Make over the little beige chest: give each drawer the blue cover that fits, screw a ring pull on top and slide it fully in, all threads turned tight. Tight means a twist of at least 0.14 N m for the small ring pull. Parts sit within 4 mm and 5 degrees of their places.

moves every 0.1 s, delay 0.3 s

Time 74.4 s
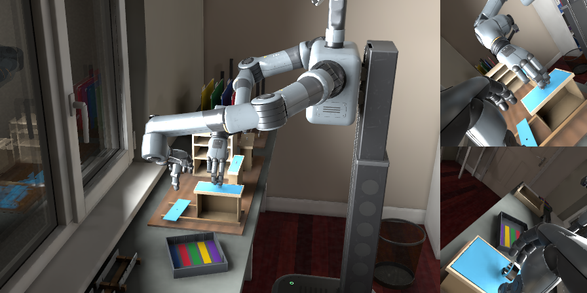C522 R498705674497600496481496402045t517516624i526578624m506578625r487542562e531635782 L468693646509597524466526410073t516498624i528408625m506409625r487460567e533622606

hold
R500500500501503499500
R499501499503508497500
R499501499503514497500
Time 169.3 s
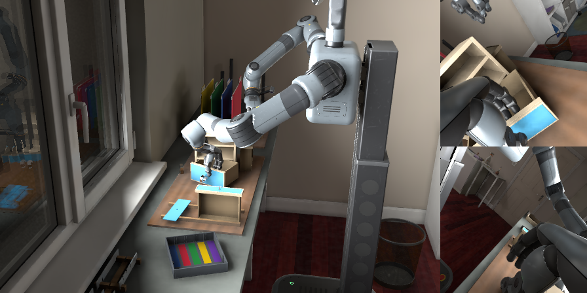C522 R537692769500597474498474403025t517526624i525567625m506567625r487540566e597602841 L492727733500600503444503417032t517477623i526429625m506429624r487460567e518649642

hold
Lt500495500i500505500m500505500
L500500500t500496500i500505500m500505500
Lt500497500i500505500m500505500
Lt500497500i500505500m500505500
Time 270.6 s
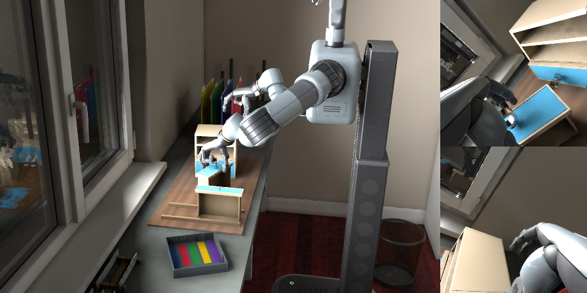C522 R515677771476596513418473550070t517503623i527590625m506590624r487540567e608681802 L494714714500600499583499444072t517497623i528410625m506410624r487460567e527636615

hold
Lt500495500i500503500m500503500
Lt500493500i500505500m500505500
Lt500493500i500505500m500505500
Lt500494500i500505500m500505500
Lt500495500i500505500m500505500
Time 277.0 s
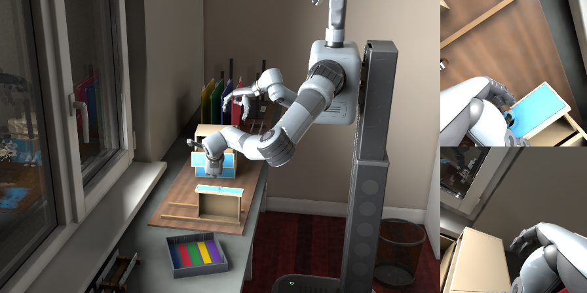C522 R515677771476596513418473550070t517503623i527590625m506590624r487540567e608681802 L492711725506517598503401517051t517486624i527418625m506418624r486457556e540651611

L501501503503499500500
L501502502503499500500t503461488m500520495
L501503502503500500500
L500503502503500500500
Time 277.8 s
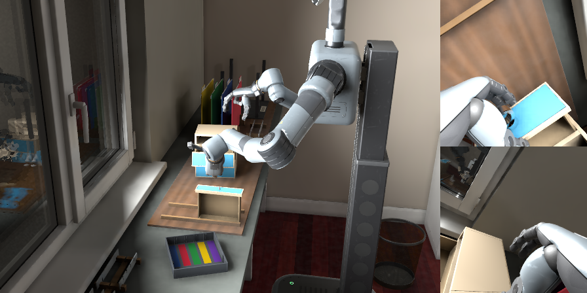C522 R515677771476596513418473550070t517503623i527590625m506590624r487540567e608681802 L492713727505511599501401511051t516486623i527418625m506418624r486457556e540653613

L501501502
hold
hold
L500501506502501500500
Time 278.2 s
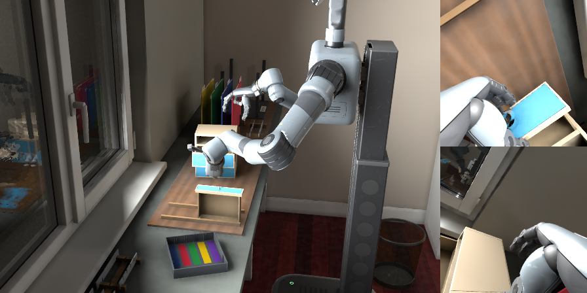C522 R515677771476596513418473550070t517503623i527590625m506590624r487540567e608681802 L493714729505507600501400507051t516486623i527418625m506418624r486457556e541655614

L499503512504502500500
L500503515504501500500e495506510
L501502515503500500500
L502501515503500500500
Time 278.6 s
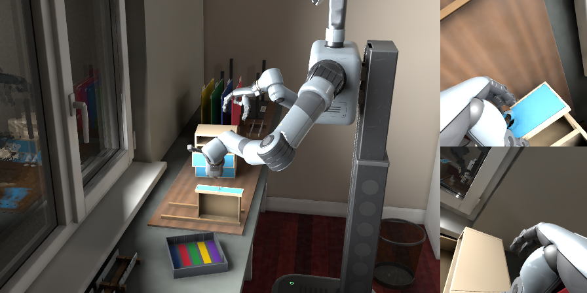C522 R515677771476596513418473550070t517503623i527590625m506590624r487540567e608681802 L492714730506506600501400506051t516485623i527418625m506418624r486457556e540655615

L501501513
L501500508
hold
hold
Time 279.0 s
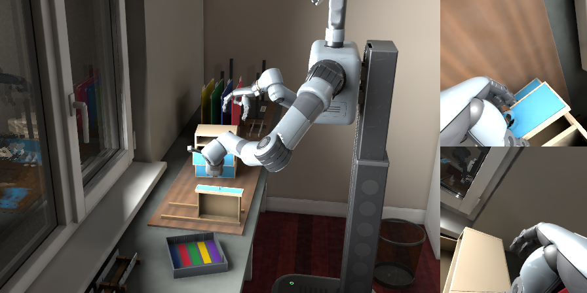C522 R515677771476596513418473550070t517503623i527590625m506590624r487540567e608681802 L493715737507501600500400501051t516485623i527418625m506418624r486457556e539658619

hold
Lt502480497i499511499m500511498
Lt499500500i500501500m500501500
Lt500501500i500499500m500499500
L500500500t500501500i500498500m500498500
Lt500501500i500498500m500498500
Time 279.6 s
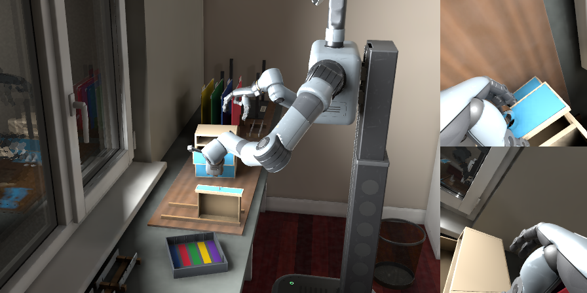C522 R515677771476596513418473550070t517503623i527590625m506590624r487540567e608681802 L493715738507501600500400501053t516487624i527418625m506418624r486457556e538659620

Lt500502500i500498500m500498500
Lt500509500i501493500m500492500r500501504
Lt501510500i501489500m500488500r500503506
Li501489500m500489500r500503507
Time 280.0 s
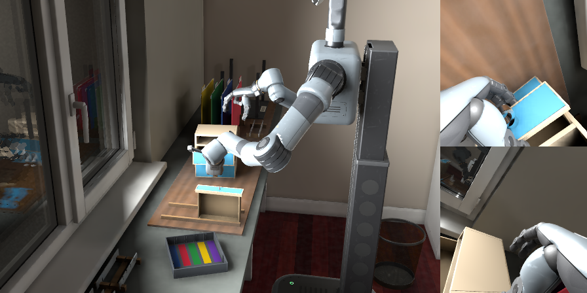C522 R515677771476596513418473550070t517503623i527590625m506590624r487540567e608681802 L493715738507501600501400501057t516488624i527415625m506415624r486457556e538659620

Lt500503500i500497500m500497500r500501505
Li500503500m500503500r500500504
Lt500499500i499506500m500506500r500500503
Li500505500m500505500
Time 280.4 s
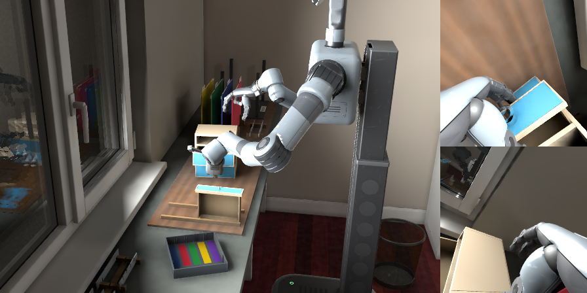C522 R515677771476596513418473550070t517503623i527590625m506590624r487540567e608681802 L493715738507501600501400501079t517498624i528403625m506402625r487460564e538659620

hold
hold
L500500489
L499499479
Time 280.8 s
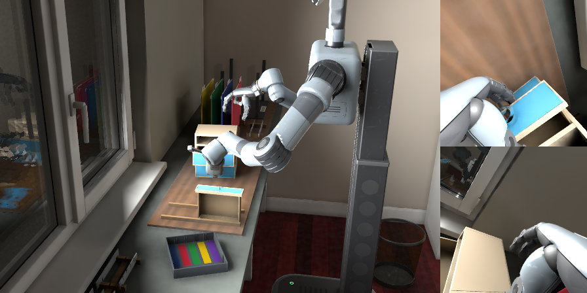C522 R515677771476596513418473550070t517503623i527590625m506590624r487540567e608681802 L493715738507501600501400501072t517497624i528409625m506408625r487460566e538659620

L498499474
L498499472
L498500473
L498498476499501500500
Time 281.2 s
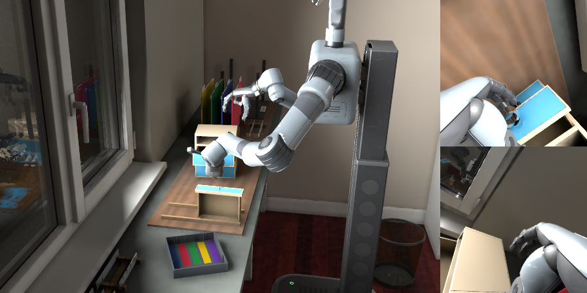C522 R515677771476596512418473550070t517503623i527590625m506590624r487540567e608681802 L493715733507501600501400501072t517497624i528409625m506409625r487460566e540658617

L499491485495501500500
L499483494491500500500
L500479502490500501500
L500478506491501501500
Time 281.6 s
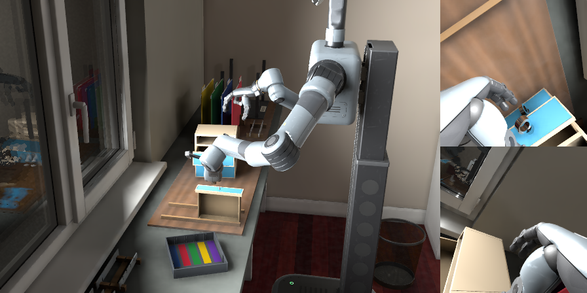C522 R515677771476596512418473550070t517503623i527590625m506590624r487540567e608681802 L492714721507503600501400502072t517497624i528409625m506409625r487460566e543654611

L500486504
L500495501498500500500
L500500500
hold
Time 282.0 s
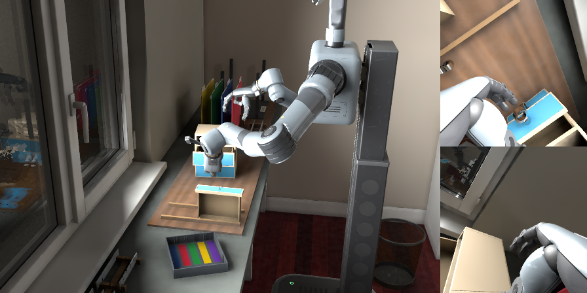C522 R515677771476596512418473550070t517503623i527590625m506590624r487540567e608681802 L491706722508516598502401516072t517497624i528410625m506409625r487460566e539646609

L500500502
L501499509e496500504
L502499515
L502500518
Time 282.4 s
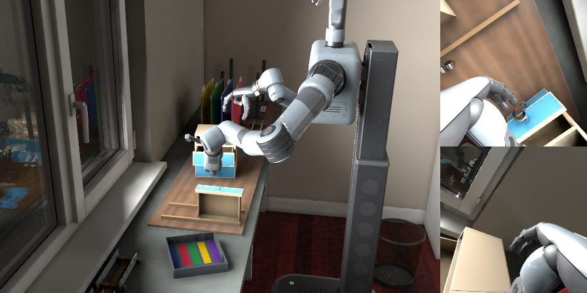C522 R515677771476596513418473550070t517503623i527590625m506590624r487540567e608681802 L491706722508517598502401517072t517497624i528410625m506409625r487460566e539647609

L502501518
L501500517
L501500517
L501500518
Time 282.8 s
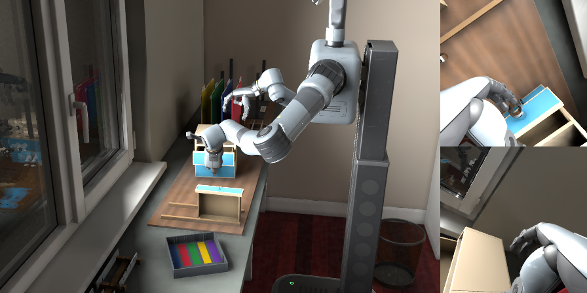C522 R515677771476596513418473550070t517503623i527590625m506590624r487540567e608681802 L492706729508517598502401517071t517497624i528410625m506410624r487460566e537649613

L502500517
L501500513m500498500
L500500509m500498500
L500499507
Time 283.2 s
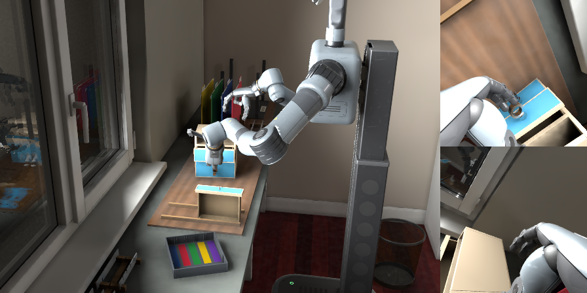C522 R515677771476596513418473550070t517503623i527590625m506590624r487540567e608681802 L493706736508517598502401517071t517497624i528410625m506410624r487460566e535651617

L500499507
hold
hold
Lm500498501
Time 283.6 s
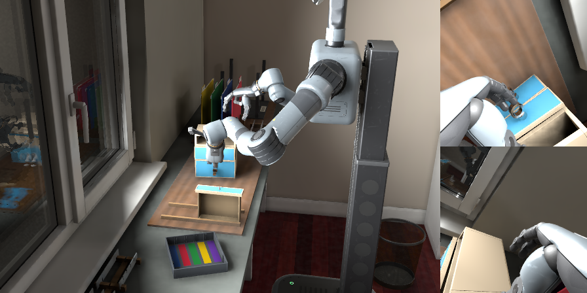C522 R515677771476596513418473550070t517503623i527590625m506590624r487540567e608681802 L493705740508517598501401517071t517497624i528410625m506409624r487460566e533654621

hold
Rt500504500i500497500m500497500 L499501499
Rt500510500i499492500m500491500 L498500492
Rt500503500i500499500m500499500 L497500482499501500500m500498500
Rt500510500i500496500m500496500r500500499 L496499473496506501500m500500499
Rt500502500r500499500 L495498468491511502500m500501500
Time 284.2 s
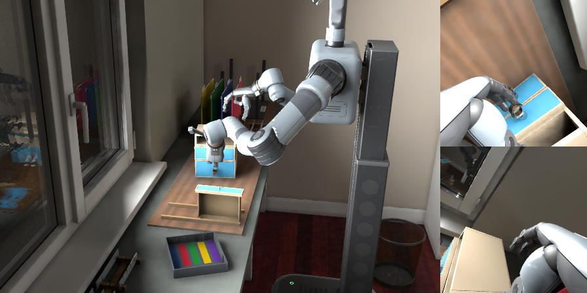C522 R515677771476596513418473550067t517505623i527588625m506588624r487540567e608681802 L493706740508517598501401517072t517497624i528410625m506409625r487460566e534653620

Rt500504500i500495500m500495500r500500501 L492497465487516503500m500501500
R500501499t500503500i500495500m500495500r500500501 L490496463484520504500m500501500e485472497
R498505490500500499500t500504500i500498500m500498500e497507487 L490494465483522505500
R497510479499499498500t501518498i499492499m500492499r500500497e496512474 L490494467483523507500
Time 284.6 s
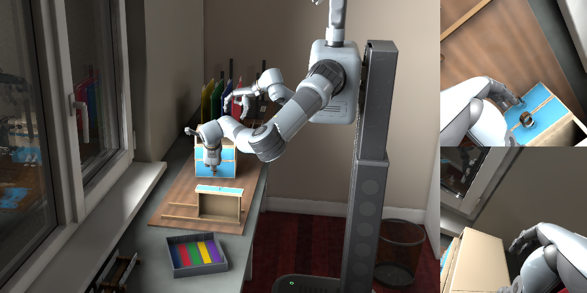C522 R515677771476596513418473550054t517513623i527583625m506583624r487540566e608681802 L491705727518526595506404526072t517497624i528410625m506408625r487460566e532645615

R496515466498499496500t500502500i500498500m500498500r500500499e490512471 L490494469483523509500
R494519458497498495500t501512498i499492499m500492499r500500498e483510473 L491494471484523510500
R493522454496498494500t500492501i500502501m500502501r500500501e480508472 L490493473485523512500
R492524453495498492500e480507470 L491494474486523513500
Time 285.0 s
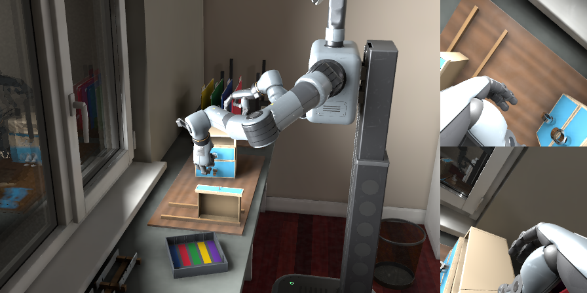C522 R514680765478597511417476550037t517523623i526576624m506577624r487540566e606685794 L488704712543551575526414543071t517497624i528410625m506409625r487460566e527635615

R491524454495497491500t499491501i500504500e480504472 L492494475487522514500
R491526454495496491500r500500501e479501477 L492494474488523515500
R491528455495496491500e481501477 L493494475490523516500
R491530456495497490500t500499500e484500473 L493494475492523517500
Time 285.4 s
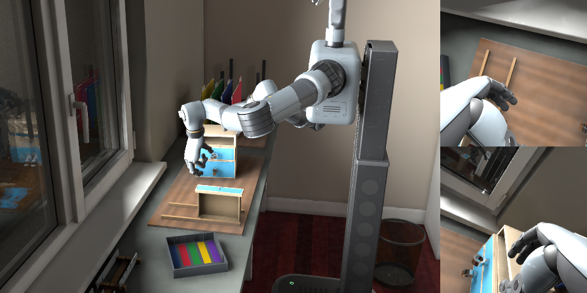C522 R511690745488599505413487548042t517518624i526577625m506577625r487540566e597688781 L484702699552573544556431546071t517497624i528410625m506409625r487460566e525629615

R492530456495497490500e486499472 L494494475493523518500
R492530456495497491500 L495495474495522518500
R493529455495497492500e482495478 L495495473497522518500
R494528455495497492500e472491489 L494495472498522518500
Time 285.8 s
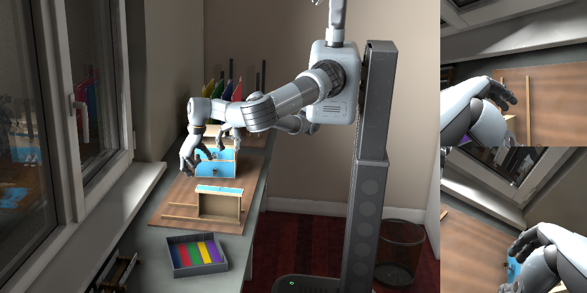C522 R508702727501600499411502545045t517516624i526578624m506578625r487540567e590688773 L480700688544588519581452532071t517497624i528410625m506409625r487460566e528625611

R494527457496498493500e465488495 L493495470500522519500
R494524459497498494500e464486494 L493495469501522519500
R496519467497498496500e471487494 L493495467503521518500
R497513476498499497500e480490495 L493495466505520517500
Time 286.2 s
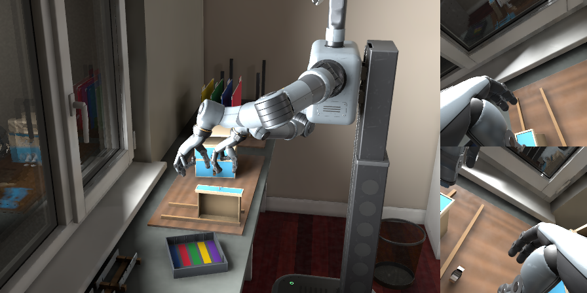C522 R505716705517598492410518540045t517516624i526578624m506578625r487540567e577684763 L476697673518598500598482499071t517497624i528410625m506409625r487460566e542616599

R499507488e490494497 L494495469505517514500
R500502497499500500500 L494496474504513511500
L494496478504511509500
L496498483504510506500
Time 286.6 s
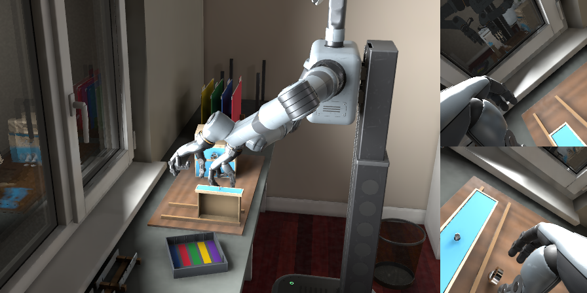C522 R503724692523597490411525538045t517516624i526578624m506578625r487540567e567679760 L472695659492600503594509468071t517497624i528410625m506409625r487460566e556606593

L498500485503507504500
L497500486502505503500
L498499486501504503500
L499498493
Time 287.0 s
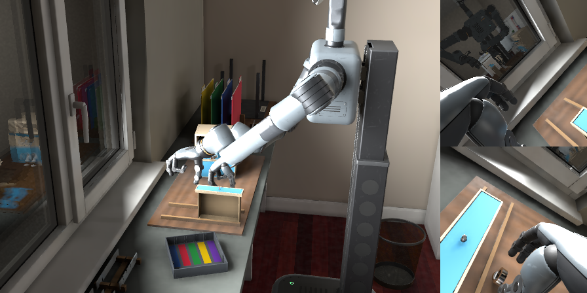C522 R503724692523597489411525538045t517516624i526578624m506578625r487540567e568679760 L470694651481598510587521455071t517497624i528410625m506409625r487460566e561606591

hold
L499500501
hold
hold
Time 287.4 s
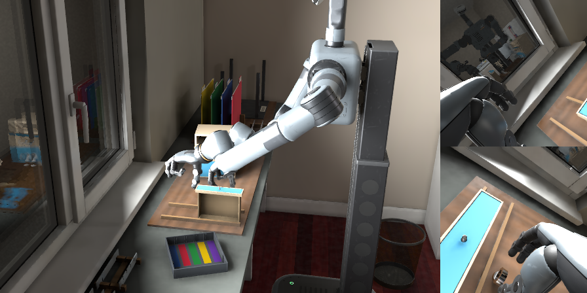C522 R503724692523597489411525538045t517516624i526578624m506578625r487540567e568679760 L469693646479597513583525450071t517497624i528410625m506409625r487460566e566612589

R499508499e494498503
R499516498500501499500e490495505
R500518499e489495506
R502515498e491495506
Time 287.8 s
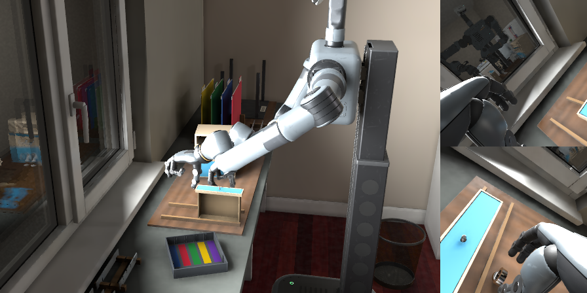C522 R503724692523597489411525538045t517516624i526578624m506578625r487540567e567679761 L469694646478597513583525450071t517497624i528410625m506409625r487460566e566612589

R503513499e494497505
R504512499e496498504
R502507500
hold
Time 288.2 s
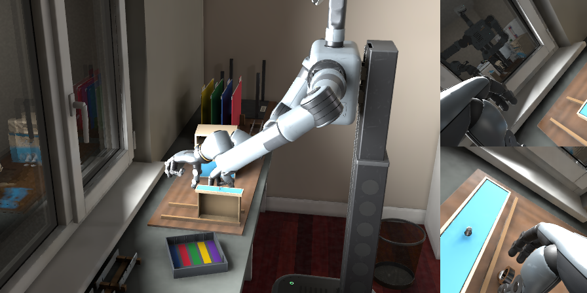C522 R503731691523597489411526539045t517516624i526578624m506578625r487540567e563677763 L469694646479597513583525450071t517497624i528410625m506409625r487460566e566612589

R500500500
hold
Rt500503500i500498500m500497500
Rt500505500i500496500m500495500
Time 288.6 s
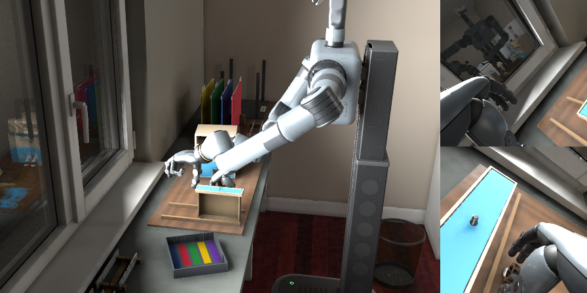C522 R504734691523597489411526539045t517516624i526578624m506578625r487540567e562677764 L469694646478597513583525450071t517497624i528410625m506409625r487460566e566612589

Rt500505500i500496500m500494500
Rt500505500i500496500m500494500
Rt500504500i500496500m500494500
Rt500504500i500496500m500494500
Rt500504500i500496500m500494500
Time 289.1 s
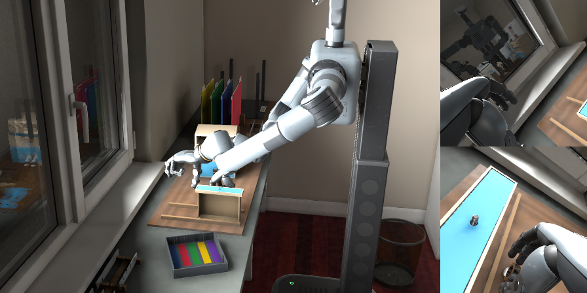C522 R504734691523597489411526539036t517520624i526574624m506572625r487540567e562677764 L469694646478597513583525450071t517497624i528410625m506409625r487460566e566612589

Rt500504500i500496500m500494499
Rt500499500i500496500m500500499
Ri500496500
Ri500496500
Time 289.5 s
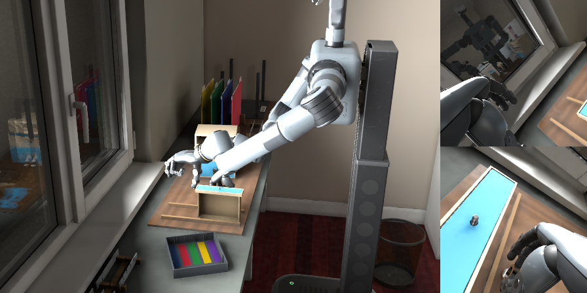C522 R504734691523597489411526539028t517524624i526569624m506566625r487540567e562677764 L469694646478597513583525450071t517497624i528410625m506409625r487460566e566612589

Ri500496500
Ri500496500
Ri500496500
Ri500496500
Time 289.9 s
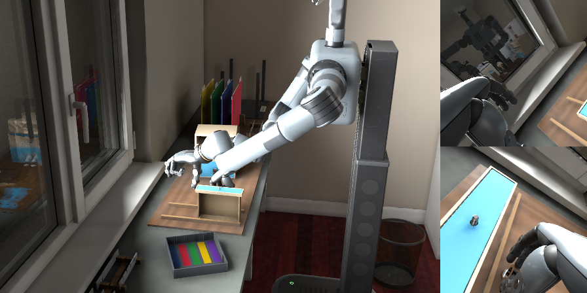C522 R504734691523597489411526539027t517522624i525564624m506567624r487540567e562677764 L469694646478597513583525450071t517497624i528410625m506409625r487460566e566612589

Ri500496500
Ri500496500
Ri500495500
Ri500495500
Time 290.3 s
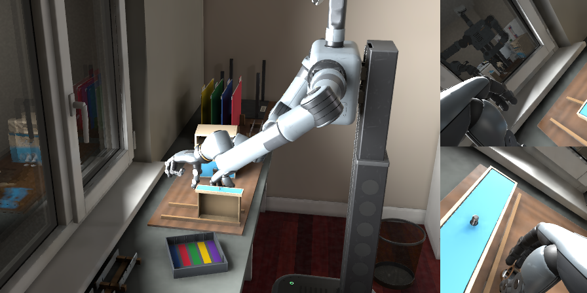C522 R504734691523597489411526539024t517522624i525559624m506567624r487540567e562677764 L469694646478597513583525450071t517497624i528410625m506409625r487460566e566612589

Ri500495500
Rt500508499i500498499m500497499r500500499
Rt500505500i500498500m500498500r500501500
Rt500502500i500501500m500501500r500500501
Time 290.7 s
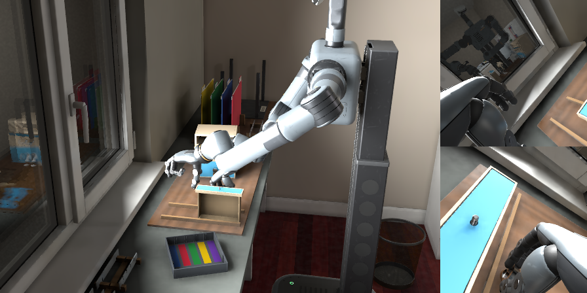C522 R504734691523597489411526539022t517522624i524555625m506567624r487540567e562677764 L469694646478597513583525450071t517497624i528410625m506409625r487460566e566612589

Rt500506499i500497499m500497499r500500499
Rt501513497i500494498m500494498r500500497
Rt501516495i499493497m500492497
Rt501514496m500492497r500500497
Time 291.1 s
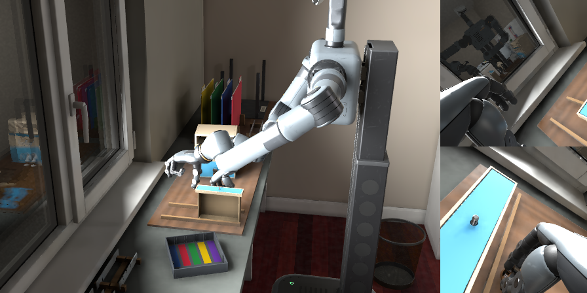C522 R504734691523597489411526539018t517525624i524552625m506567625r487541567e562677764 L469694646478597513583525450071t517497624i528410625m506409625r487460566e566612589

Rt500513497i500496499m500489497r500500497
Rr500500497
Ri500497499m500489496r500500497
Ri500498499r500500497
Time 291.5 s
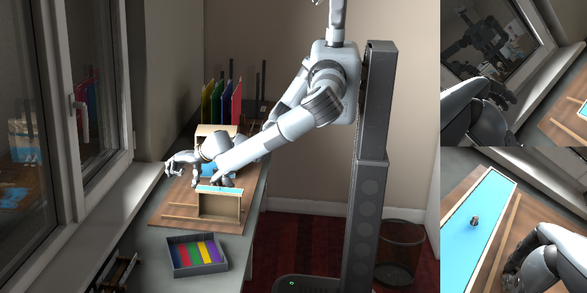C522 R504734691523597489411526539011t518529623i523547622m506568624r487541564e562677764 L469694646478597513583525450071t517497624i528410625m506409625r487460566e566612589

Rt500510497m500492497r500500498
Rt500504499i500499500m500497499r500500501
Rt500499500i500501500m500501500r500500502
Rt500499500i500502500m500501500
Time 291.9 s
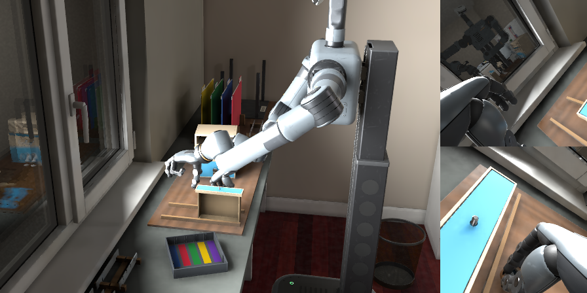C522 R504734691523597489411526539011t517528623i523546622m506566624r487541559e562677764 L469694646478597513583525450071t517497624i528410625m506409625r487460566e566612589

Rt500499500i500503500m500502500
Rt500498500i500503500m500503500
Rt500495500i501508501m500506500r500500501
Rt500492500i501516502m500507500r500500503
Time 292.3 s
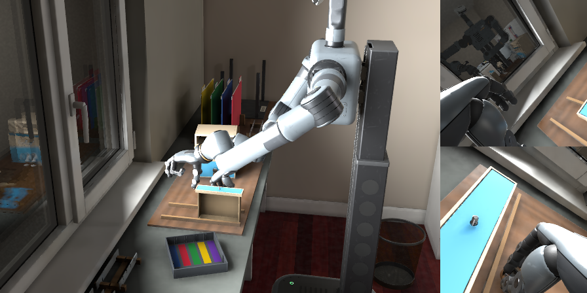C522 R504734691523597489411526539015t517526623i523547622m506568625r487541561e562677764 L469694646478597513583525450071t517497624i528410625m506409625r487460566e566612589

Rt500494500i502517502m500504500r500500504
Rt500499500i501516501m500499500r500500504
Rt500502500m500496500
Rt500503500
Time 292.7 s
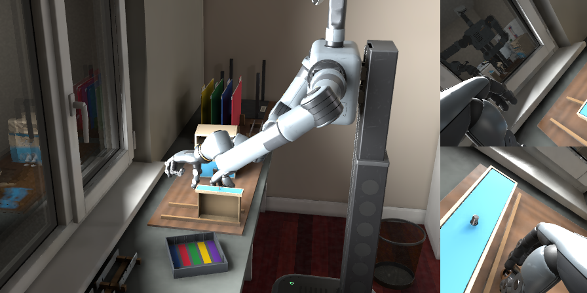C522 R504734691523597489412526539030t517520623i525559624m506575625r487541563e562677764 L469694646478597513583525450071t517497624i528410625m506409625r487460566e566612589

Rr500500501
hold
hold
hold
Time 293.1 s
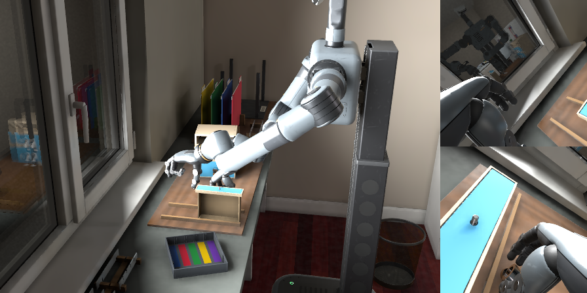C522 R504734691523597489411526539033t517522623i526571624m506571625r487541567e562677764 L469694646478597513583525450071t517497624i528410625m506409625r487460566e566612589

hold
R501500502
R501500503
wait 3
Rt500504500i500496500m500495500
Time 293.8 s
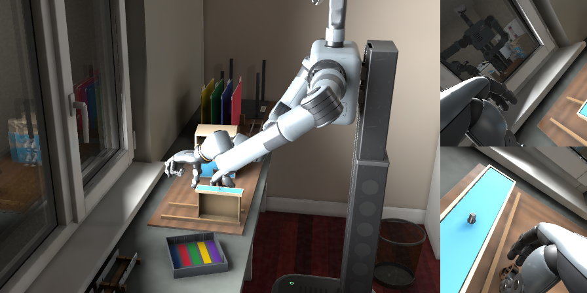C522 R504734691523597489411526539033t517522623i526571624m506571625r487541567e563677764 L469694646478597513583525450071t517497624i528410625m506409625r487460566e566612589

hold
Rt500504500i500496500m500495500
Rt500499500i500496500m500495500
Ri500496500m500500499
Ri500496500m500500499
Ri500495500m500501500
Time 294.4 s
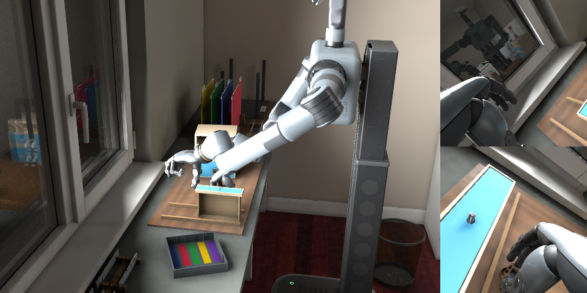C522 R504734691523597489411526539026t517525624i525567624m506567625r487541567e563677764 L469694646478597513583525450071t517497624i528410625m506409625r487460566e566612589

Ri500496500
Ri500495500
Ri500495500
Ri500495500
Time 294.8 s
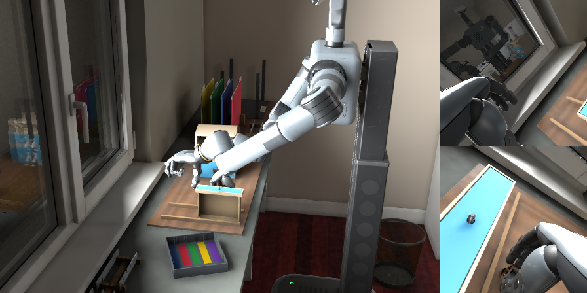C522 R504734691523597489411526539025t517523624i525562625m506567624r487541567e563677764 L469694646478597513583525450071t517497624i528410625m506409625r487460566e566612589

Ri500495500
Ri499495500
Rt500507499i500498499m500496499r500500499
Rt500511498i500497498m500494498r500500497
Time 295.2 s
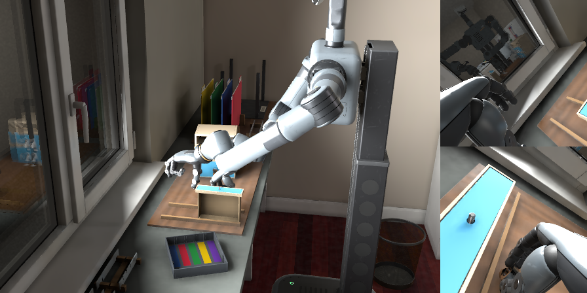C522 R504734691523597489411526539022t517523624i524556625m506567625r487541567e563677764 L469694646478597513583525450071t517497624i528410625m506409625r487460566e566612589

Rt500509499
Rr500500497
Rt500508499i500499500m500494498r500500497
Rt500510498i500498500m500493498r500500497
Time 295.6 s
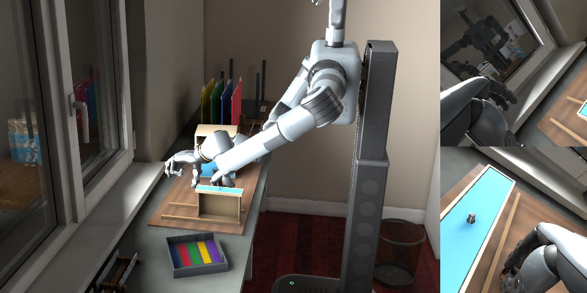C522 R504734691523597489411526539017t517526623i524552624m506566625r487541565e563677764 L469694646478597513583525450071t517497624i528410625m506409625r487460566e566612589

Rt500511497r500500497
Ri500498499m500492497r500500497
Rt500505499i500499500m500496499r500500499
Rt500499500i500501500m500499500r500500502
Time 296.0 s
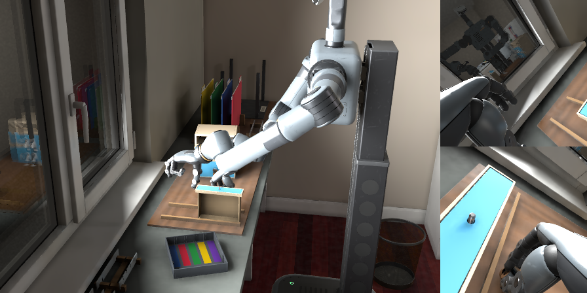C522 R504734691523597489411526539016t517527624i524551624m506566625r487541561e563677764 L469694646478597513583525450071t517497624i528410625m506409625r487460566e566612589

Rt500498500i500502500m500501500
Rt500498500i500503500m500502500
Rt500498500i500504500m500503499
R501500501t500498500i500504500m500503499
